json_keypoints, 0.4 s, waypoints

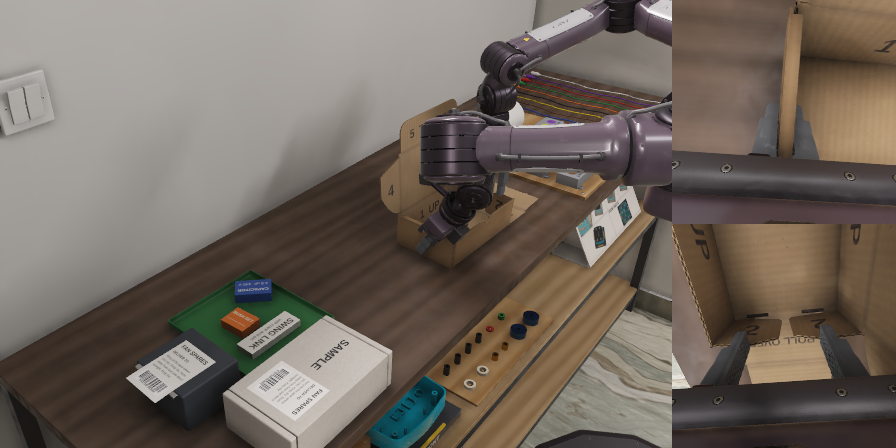R 497 -114 83, 0 0 -100, 100 -8 0, 68. L 516 106 24, 50 -4 -86, -7 -100 0, 9. Base. Camera -76 1151 823, 53 -66 -53, -79 -62 -1
{"right": {"points": [497.1, -114.3, 203.3, 453.7, -110.5, 83.2, 541.0, -117.6, 83.4]}, "left": {"points": [456.4, 111.2, 127.7, 515.4, 91.6, 24.0, 517.6, 120.9, 23.8]}, "base": [0.0, 0.0, 0.000]}

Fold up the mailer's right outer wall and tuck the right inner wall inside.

{"right": {"points": [499.0, -140.5, 224.4, 476.5, -147.3, 104.4, 521.7, -133.7, 104.4]}, "left": {"points": [455.4, 113.0, 112.6, 517.8, 94.3, 10.9, 519.8, 121.9, 10.8]}, "base": [0.2, 0.0, 0.000]}
